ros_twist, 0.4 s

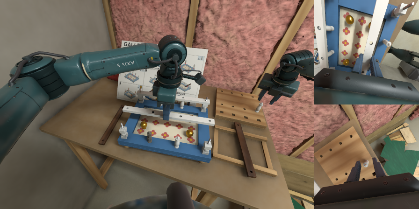R 646 -408 94, 26 -15 -95, -51 -86 0, 35. L 443 20 152, -1 1 -100, -100 8 1, 21. Base. Head 7 41. Camera 113 11 482, 75 10 -66, 13 -99 0

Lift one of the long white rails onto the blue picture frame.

right_twist: {linear: {x: 0.000, y: 0.000, z: 0.000}, angular: {x: 0.00, y: 0.00, z: 0.00}}
right_gripper: {position: 0.035}
left_twist: {linear: {x: 0.083, y: -0.009, z: -0.156}, angular: {x: -0.01, y: 0.00, z: -0.02}}
left_gripper: {position: 0.012}
cmd_vel: {linear: {x: 0.000, y: 0.000}, angular: {z: 0.000}}
head: {pan: 0.00, tilt: 0.00}
